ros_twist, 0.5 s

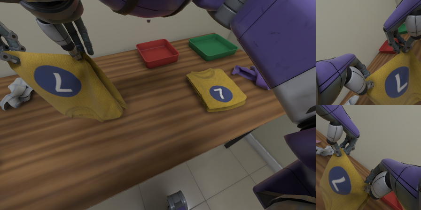R 483 40 280, 18 2 -98, 98 10 18, 0, tips 17 46 121, 22 60 126, 5 57 125, -12 50 122. L 527 171 280, 15 -9 -98, -84 51 -18, 0, tips 18 -43 122, 20 -60 126, 5 -57 126, -13 -52 122. Base. Head -23 53. Camera 178 -28 434, 55 -23 -80, -38 -92 0

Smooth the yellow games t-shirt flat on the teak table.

right_twist: {linear: {x: -0.093, y: 0.113, z: -0.010}, angular: {x: 0.00, y: 0.00, z: -0.13}}
right_gripper: {position: 0.000}
right_thumb: {thumb_x: 0.000, thumb_y: 0.000, thumb_z: 0.000}
right_index: {index_x: 0.000, index_y: 0.000, index_z: 0.000}
right_middle: {middle_x: 0.000, middle_y: 0.000, middle_z: 0.000}
right_ring: {ring_x: 0.000, ring_y: 0.000, ring_z: 0.000}
left_twist: {linear: {x: -0.057, y: 0.095, z: -0.009}, angular: {x: -0.01, y: 0.01, z: -0.24}}
left_gripper: {position: 0.000}
left_thumb: {thumb_x: 0.000, thumb_y: 0.000, thumb_z: 0.000}
left_index: {index_x: 0.000, index_y: 0.000, index_z: 0.000}
left_middle: {middle_x: 0.000, middle_y: 0.000, middle_z: 0.000}
left_ring: {ring_x: 0.000, ring_y: 0.000, ring_z: 0.000}
cmd_vel: {linear: {x: 0.000, y: 0.000}, angular: {z: 0.000}}
head: {pan: 0.00, tilt: 0.00}
